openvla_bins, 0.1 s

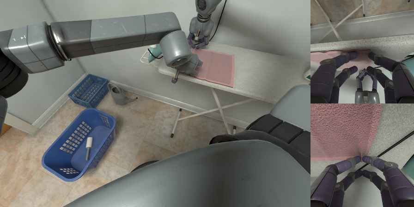R 247 -357 734, 16 19 97, -93 -30 21, 2, tips 22 -12 175, 22 10 174, -22 7 174, -22 -8 174. L 158 -182 609, 37 -10 92, -85 -43 29, 27, tips 22 25 175, 22 -22 174, -22 -22 176, -22 22 176. Camera 1312, 0 -56 -83

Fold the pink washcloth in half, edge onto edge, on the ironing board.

128 128 128 128 128 128 1 128 128 128 128 128 128 128 128 128 128 128 128 128 128 128 128 128 128 66 128 128 128 128 131 128 128 131 128 128 125 128
